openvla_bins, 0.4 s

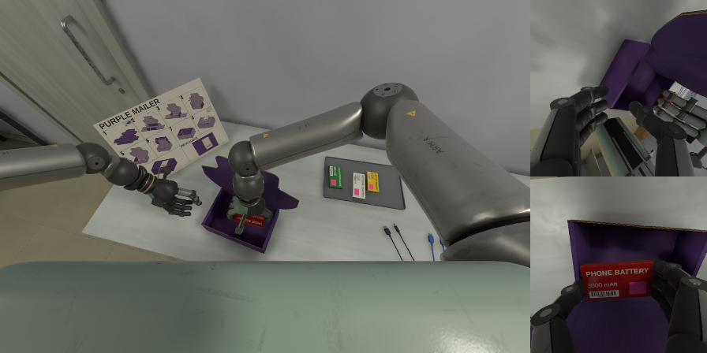R -49 131 702, -4 49 87, -97 -21 8, 95, tips 0 -58 145, 23 56 147, 0 55 146, -23 55 147. L -251 97 713, 58 47 66, 81 -41 -41, 30, tips 0 25 145, 23 -23 147, 0 -23 147, -23 -23 146. Base. Head 0 60. Camera 802, 0 -50 -87

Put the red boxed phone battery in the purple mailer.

101 150 192 128 140 150 162 128 128 128 128 128 128 128 128 128 128 128 128 128 128 128 128 128 128 61 128 128 128 128 128 128 128 128 128 128 128 128 128 128 128 128 128
